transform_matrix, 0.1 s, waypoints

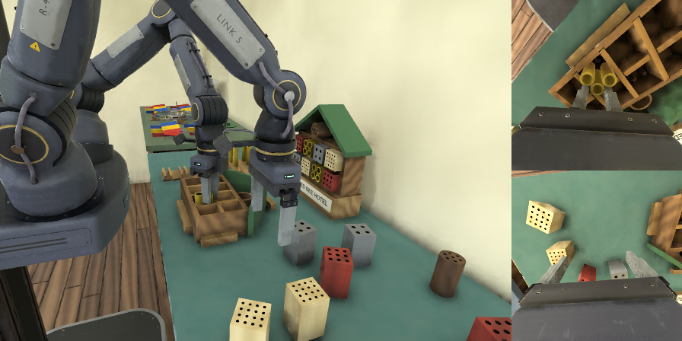R 423 -347 936, 0 1 -100, -1 100 1, 110. L 377 -75 865, 0 0 -100, 70 71 0, 29. Base. Camera 223 -758 1201, 36 87 -35, 93 -36 4
right matrix: -1.000 -0.010 -0.003 0.423 -0.010 1.000 0.005 -0.347 0.003 0.005 -1.000 0.936; gripper: 0.110
left matrix: -0.712 0.702 0.000 0.377 0.702 0.712 0.004 -0.075 0.003 0.003 -1.000 0.865; gripper: 0.029
base: 0.000 0.000 0.000

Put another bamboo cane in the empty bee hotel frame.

right matrix: -1.000 0.000 0.000 0.423 0.000 1.000 0.000 -0.346 0.000 0.000 -1.000 0.937
left matrix: -0.712 0.702 0.000 0.378 0.702 0.712 -0.003 -0.075 -0.003 -0.002 -1.000 0.884
